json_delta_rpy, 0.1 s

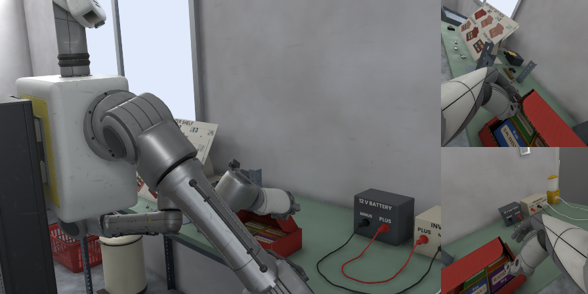R 523 -86 166, 44 64 -63, 82 -57 0, 57, tips 13 14 134, 25 87 135, 7 87 135, -11 43 71. L 529 135 122, 84 -34 -43, -33 -94 9, 2, tips 17 -41 133, 26 -59 135, 8 -59 135, -11 -46 61. Base. Camera -265 -996 613, 55 81 -22, 82 -57 -5

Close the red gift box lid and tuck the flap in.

{"right": {"position": {"x": 0.8, "y": 2.8, "z": 4.1}, "rotation": {"roll": -2.8, "pitch": 1.1, "yaw": 2.5}}, "left": {"grip": 0.00}}
